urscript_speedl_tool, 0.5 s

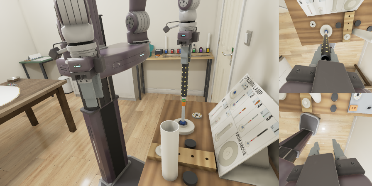R -146 189 384, 1 100 -1, -7 -1 -100, 46. L 190 173 660, -1 100 1, -56 0 -83, 29. Base. Camera 547, -4 43 90, 100 9 0

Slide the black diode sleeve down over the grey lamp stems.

speedl(in_tool([0.001, 0.001, 0.000, 0.00, 0.00, 0.00]), a=5) # right
rq_move(130) # right
speedl(in_tool([0.001, -0.001, 0.026, 0.00, 0.00, 0.00]), a=5) # left
rq_move(254) # left
set_base([0.000, 0.000, 0.000])
